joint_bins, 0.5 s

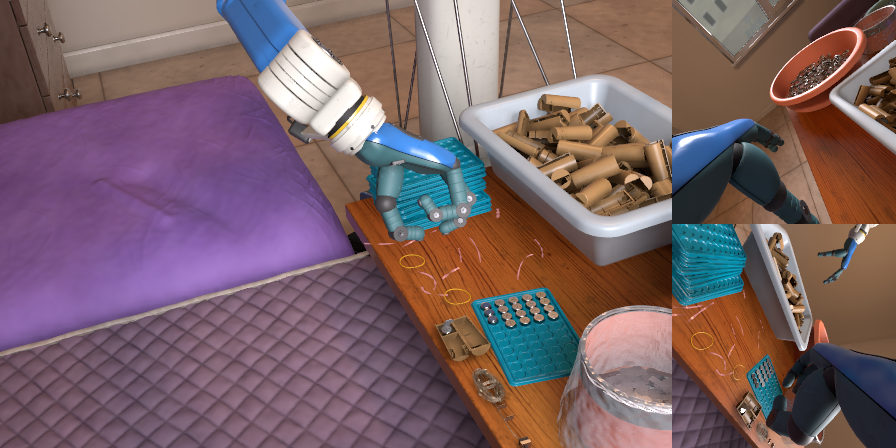R joints 1 55 3 79 95 -64 -107, 520 -488 101, 47 -12 -88, 23 97 -1, 7, tips 18 31 106, 18 63 108, 7 44 74. L joints 12 6 -27 125 -8 -100 29, 478 68 177, 0 0 -100, -100 0 0, 96, tips 15 12 123, 21 -106 124, 4 -106 125. Torso joints 492. Camera 1100 -871 608, -75 35 -56, 48 87 -10

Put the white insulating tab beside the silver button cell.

done
